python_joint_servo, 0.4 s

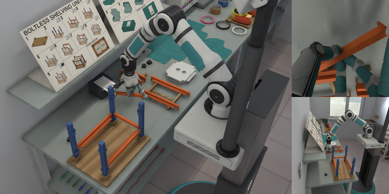R joints 7 50 98 -1 32 56, 602 -64 65, 0 -1 -100, 46 -89 1, 8, tips 0 -11 146, 99 -32 140, 7 11 145, -6 11 146, -100 -33 140. Torso joints 824. Base. Camera -273 1051 1417, 41 -59 -70, -82 -57 1
arm.servo_j([0.116, 0.871, 1.709, -0.012, 0.557, 0.986])
arm.gripper.move(0.008)
arm.move_thumb(0.000, -0.011, 0.146)
arm.move_index(0.099, -0.032, 0.140)
arm.move_middle(0.007, 0.011, 0.145)
arm.move_ring(-0.006, 0.011, 0.146)
arm.move_little(-0.100, -0.033, 0.140)
torso.move(0.824)
base.move(0.000, 0.000, 0.000)

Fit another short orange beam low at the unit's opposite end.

arm.servo_j([0.096, 0.804, 1.752, 0.014, 0.578, 0.996])
arm.gripper.move(0.011)
arm.move_thumb(0.000, 0.016, 0.125)
arm.move_index(0.093, -0.030, 0.144)
arm.move_middle(-0.006, -0.009, 0.129)
arm.move_ring(0.007, -0.011, 0.128)
